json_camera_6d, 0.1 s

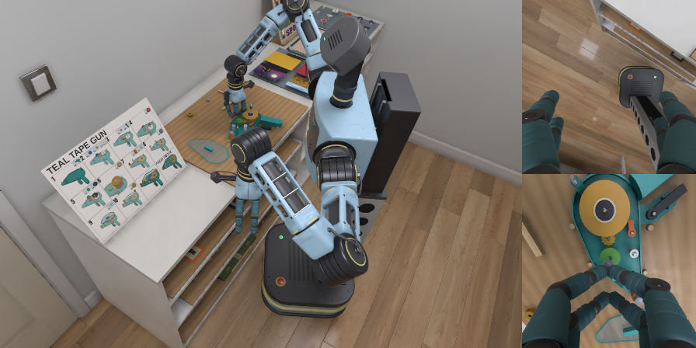R -108 -253 1525, -6 66 75, 63 61 -49, 0, tips 19 -9 130, 19 6 130, -19 6 130, -19 -5 130. L -34 87 947, -5 66 75, 4 -75 66, 112, tips 19 66 131, 19 -66 131, -19 -66 131, -19 66 131. Base. Camera 1064, 6 -66 -75
{"right": {"position": [-0.108, -0.253, 1.525], "rotation": [0.777, -0.438, 0.453, 0.627, 0.609, -0.486], "gripper": 0.000, "thumb": [0.019, -0.009, 0.130], "index": [0.019, 0.006, 0.130], "middle": [-0.019, 0.006, 0.130], "ring": [-0.019, -0.005, 0.130]}, "left": {"position": [-0.034, 0.087, 0.947], "rotation": [-0.998, -0.069, -0.011, 0.045, -0.746, 0.664], "gripper": 0.112, "thumb": [0.019, 0.066, 0.131], "index": [0.019, -0.066, 0.131], "middle": [-0.019, -0.066, 0.131], "ring": [-0.019, 0.066, 0.131]}, "base": [0.000, 0.000, 0.000]}

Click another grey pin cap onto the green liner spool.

{"right": {"position": [-0.105, -0.251, 1.525], "rotation": [0.782, -0.433, 0.449, 0.621, 0.607, -0.496], "gripper": 0.000, "thumb": [0.019, 0.000, 0.126], "index": [0.019, -0.008, 0.123], "middle": [-0.019, -0.008, 0.123], "ring": [-0.019, 0.009, 0.123]}, "left": {"position": [-0.033, 0.087, 0.947], "rotation": [-0.998, -0.069, -0.011, 0.045, -0.746, 0.664], "gripper": 0.112, "thumb": [0.019, 0.066, 0.131], "index": [0.019, -0.066, 0.131], "middle": [-0.019, -0.066, 0.131], "ring": [-0.019, 0.066, 0.131]}, "base": [0.000, 0.000, 0.000]}
